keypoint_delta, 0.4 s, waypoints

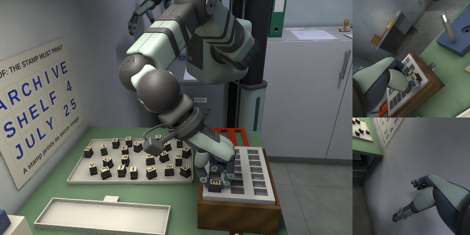R -136 175 1072, 0 100 0, -93 0 -36, 81, tips 13 -10 103, 18 89 104, 3 90 105, -11 90 102. L 56 335 367, -2 100 -1, -99 -2 11, 5, tips 13 -27 104, 13 -52 105, 5 -38 52, -9 -36 47. Base. Camera 425, -2 47 88, 100 5 0

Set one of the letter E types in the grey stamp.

R500500497499500500499500500 L500502500496499501505499500t500501500i500499500m500500500r500500500 B500500500
